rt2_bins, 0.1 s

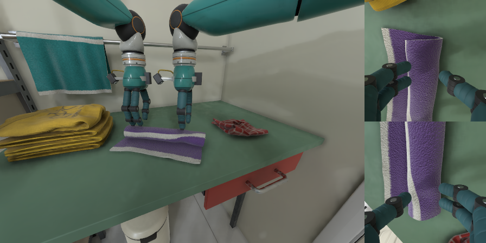R 532 -4 929, -9 1 -100, 99 -13 -9, 38, tips 0 -28 145, 12 27 146, -12 27 146. L 558 129 927, -9 0 -100, 98 -16 -8, 38, tips 0 28 145, 12 -27 147, -12 -27 147. Base. Head 0 24. Camera 201 0 1074, 91 0 -41, 0 -100 0

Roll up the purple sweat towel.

0 128 128 128 128 128 128 179 128 128 128 128 128 128 128 128 128 128 128 128 128 128 128 178 128 128 128 128 128 128 128 128 128 128 128 128 128 128
